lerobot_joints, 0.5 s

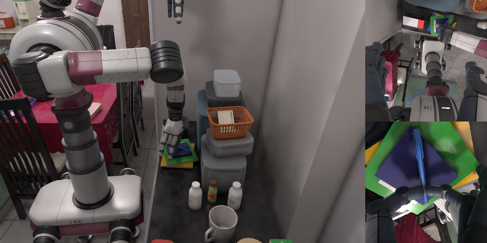R joints 97 -1 44 91 100 47 27, 434 -8 46, -4 -5 -100, -54 -84 7, 1, tips 0 -13 128, 23 82 143, 0 6 130, -23 83 143. L joints 157 14 44 83 -26 -89 130, 460 113 581, 0 0 -100, 0 -100 0, 126, tips 0 76 145, 23 -74 147, 0 -74 147, -23 -74 147. Torso joints 283. Camera 370 -927 734, 9 85 -52, 99 -11 0
{"right_j1.pos": 96.6, "right_j2.pos": -0.9, "right_j3.pos": 43.6, "right_j4.pos": 90.7, "right_j5.pos": 100.5, "right_j6.pos": 47.1, "right_j7.pos": 26.9, "right_grip.pos": 1, "right_thumb_x.pos": 0.0, "right_thumb_y.pos": -12.5, "right_thumb_z.pos": 128.5, "right_index_x.pos": 23.0, "right_index_y.pos": 82.2, "right_index_z.pos": 142.9, "right_middle_x.pos": 0.0, "right_middle_y.pos": 6.2, "right_middle_z.pos": 130.3, "right_ring_x.pos": -23.0, "right_ring_y.pos": 82.6, "right_ring_z.pos": 143.2, "left_j1.pos": 157.4, "left_j2.pos": 14.1, "left_j3.pos": 43.8, "left_j4.pos": 83.0, "left_j5.pos": -25.9, "left_j6.pos": -88.8, "left_j7.pos": 129.6, "left_grip.pos": 100, "left_thumb_x.pos": 0.0, "left_thumb_y.pos": 75.7, "left_thumb_z.pos": 144.9, "left_index_x.pos": 23.0, "left_index_y.pos": -74.1, "left_index_z.pos": 146.5, "left_middle_x.pos": 0.0, "left_middle_y.pos": -74.1, "left_middle_z.pos": 146.5, "left_ring_x.pos": -23.0, "left_ring_y.pos": -74.1, "left_ring_z.pos": 146.5, "t1.pos": 282.8}

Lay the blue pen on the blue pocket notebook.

{"right_j1.pos": 94.2, "right_j2.pos": -2.5, "right_j3.pos": 43.1, "right_j4.pos": 87.9, "right_j5.pos": 99.4, "right_j6.pos": 46.2, "right_j7.pos": 26.8, "right_grip.pos": 0, "right_thumb_x.pos": 0.0, "right_thumb_y.pos": -9.9, "right_thumb_z.pos": 126.5, "right_index_x.pos": 23.0, "right_index_y.pos": 82.3, "right_index_z.pos": 142.8, "right_middle_x.pos": 0.0, "right_middle_y.pos": 2.5, "right_middle_z.pos": 128.7, "right_ring_x.pos": -23.0, "right_ring_y.pos": 82.2, "right_ring_z.pos": 143.4, "left_j1.pos": 157.3, "left_j2.pos": 14.1, "left_j3.pos": 43.8, "left_j4.pos": 82.9, "left_j5.pos": -25.9, "left_j6.pos": -88.8, "left_j7.pos": 129.5, "left_grip.pos": 100, "left_thumb_x.pos": 0.0, "left_thumb_y.pos": 75.7, "left_thumb_z.pos": 144.9, "left_index_x.pos": 23.0, "left_index_y.pos": -74.1, "left_index_z.pos": 146.5, "left_middle_x.pos": 0.0, "left_middle_y.pos": -74.1, "left_middle_z.pos": 146.5, "left_ring_x.pos": -23.0, "left_ring_y.pos": -74.1, "left_ring_z.pos": 146.5, "t1.pos": 282.7}
